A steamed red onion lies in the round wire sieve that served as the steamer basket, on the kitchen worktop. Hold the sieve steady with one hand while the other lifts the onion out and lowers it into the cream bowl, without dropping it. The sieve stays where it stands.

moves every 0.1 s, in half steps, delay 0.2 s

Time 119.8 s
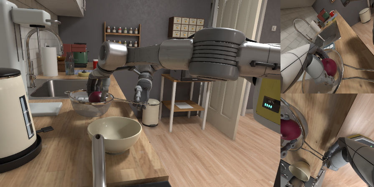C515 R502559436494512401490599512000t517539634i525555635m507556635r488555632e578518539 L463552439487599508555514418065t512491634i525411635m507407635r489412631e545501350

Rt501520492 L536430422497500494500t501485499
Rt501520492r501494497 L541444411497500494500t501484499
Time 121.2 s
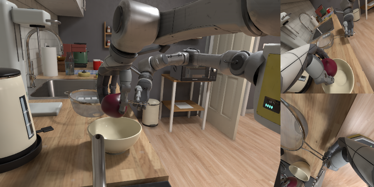C515 R502559436494512401491599513000t517539634i525555635m507556635r489555631e578518539 L489542375500600501555501417065t512491634i525411635m507407635r489412631e560486287

Rt500520493 Lt500484499
Rt500520493 Lt500484499
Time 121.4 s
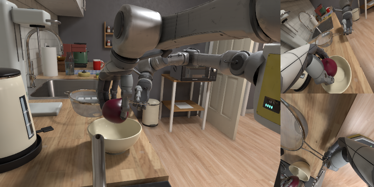C515 R502559436494512401491599513000t517539634i525555635m507556635r489555631e578518539 L490544374500600500555500417065t512491634i525411635m507407635r489412631e560487285

Rt501521492 Lt500484499
Rt501521492 Lt500484499
Rt500521492 Lt500484499
Rt500520492 L501498499t500484499
Rt500520492 Lt500484499
Rt500520492 Lt500484499
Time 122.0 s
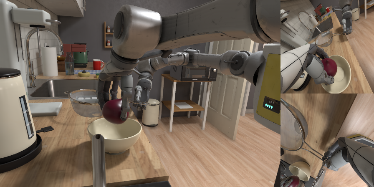C515 R502559436494512401491599513000t517539634i525555635m507556635r489555631e578518539 L490544374501600500555500417065t512491634i525411635m507407635r489412631e560487285

Rt500520492 Lt500484499
Rt500520492 Lt500484499
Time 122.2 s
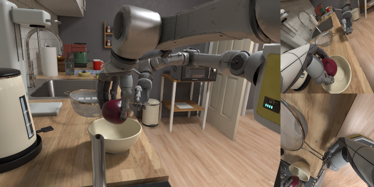C515 R502559436494512401491599513000t517539634i525555635m507556635r489555631e578518539 L490544374501600500555500417065t512491634i525411635m507407635r489412631e560487286

Rt500520493 L503500500t500484499
Rt500520493 L503516500t500484499
Rt500520493 L503536500t500484499e494514503
Rt500521492 L501548499t500485499
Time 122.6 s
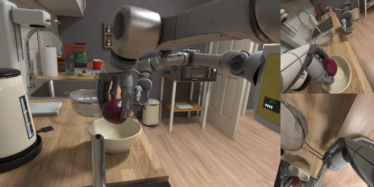C515 R502559436494512401491599513000t517539634i525555635m507556635r489555631e578518539 L490545374500600500555500417065t512491634i525411635m507407635r489412631e560488286

Rt500521492 L503552497t500485499
Rt500521492 L504546499t500484499
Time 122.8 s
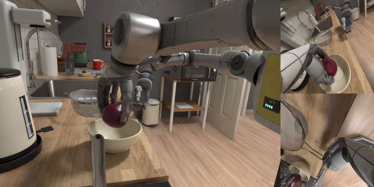C515 R502559436494512401491599513000t517539634i525555635m507555635r489555631e578518539 L490550374501600500555500417065t512491634i525411635m507407635r489412631e559490286

Rt500521492 L503534500t500484499
Rt500521492 L503524500t500484499
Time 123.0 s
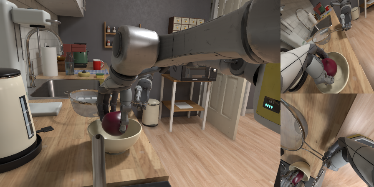C515 R502559436494512401491599513000t517539634i525555635m507556635r489555631e578518539 L490556374501600500555500417065t512491634i525411635m507407635r489412631e559493285

Rt500520492 L504516499t500485499
Rt500521492 L504514499t500485499
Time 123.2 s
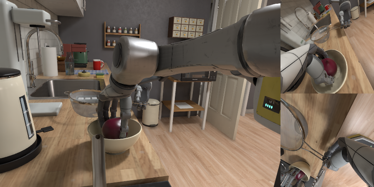C515 R502559436494512401491599513000t517539634i525555635m507556635r489555631e578518539 L489559374501600500555500417065t512491634i525411635m507407635r489412631e558495285

Rt500521492 L503512497t500484499
Rt500520492 Lt500484499
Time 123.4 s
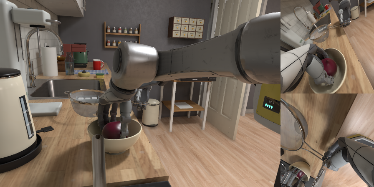C515 R502559436494512401491599513000t517539634i525555635m507556635r489555631e578518539 L490561374501600500555500417065t512491634i525411635m507407635r489412631e558496285

Rt500520492 L504502499t500484499i499507500
Rt500520492 Lt499484499
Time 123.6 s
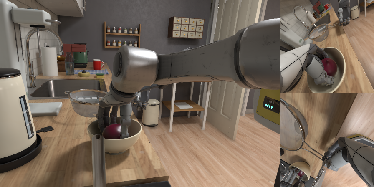C515 R502559436494512401491599513000t517539634i525555635m507556635r489555631e578518539 L490562374500600500555500417065t512491634i525411635m507407635r489412631e558497285

Rt500520493 L501500499t499484499m500505500
Rt500515495i498493497m500497499r500497498 L501502499t500488499i500506500m500504500
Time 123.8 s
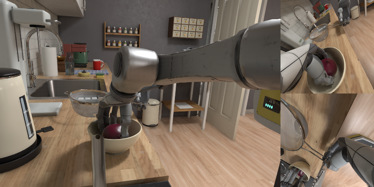C515 R502559436494512401491599513000t517539634i525555635m507556635r489555631e578518539 L490562374500600500555500417065t512491634i525411635m507407635r489412631e558497285

Rt500505499i499498499m500499500r500499499 Lt500496500i500502500m500501500r500501500
Rt500500499i500501500m500501500r500501500 Lt500501500i500499500m500500499r500499500
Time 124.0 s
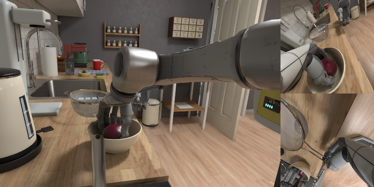C515 R502559436494512401491599513000t517539634i525555635m507556635r489555631e578518539 L490562374500600500555500417065t512491634i525411635m507407635r489412631e558497285

Rt500499500 Lm500499500
Ri500501500m500501500r500501500 Li500499500m500499500r500498500
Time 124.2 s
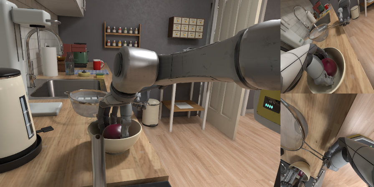C515 R502559436494512401491599513002t516538634i525556635m507556635r489556631e578518539 L490562374500600500555500417067t512492634i525411635m507407635r489412631e558497285

R503496497500498500500i500501500m500501500r500501500 Lt500501500i500499500m500498500r500498500
Rt500498500i500503500m500503500r500503500 Lt500502500i500497500m500497500r500496500
